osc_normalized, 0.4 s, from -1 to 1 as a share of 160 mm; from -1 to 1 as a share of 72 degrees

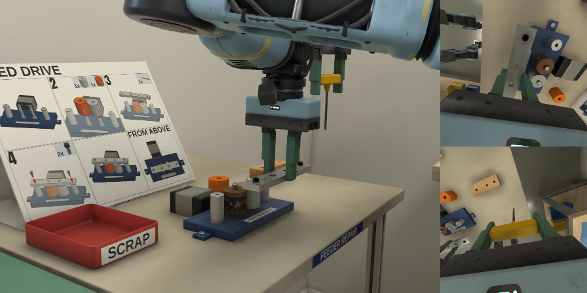R 454 -311 210, 0 0 -100, -20 -98 0, 79. L 403 20 97, 2 0 -100, 100 -6 2, 29. Base. Camera 55 748 289, 53 -83 -19, -84 -54 0

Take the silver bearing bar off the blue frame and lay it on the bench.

[0.000, 0.000, 0.000, 0.000, 0.000, 0.000, -0.26, -0.191, 0.010, -0.311, 0.000, 0.000, 0.000, 1.00, 0.000, 0.000, 0.000]
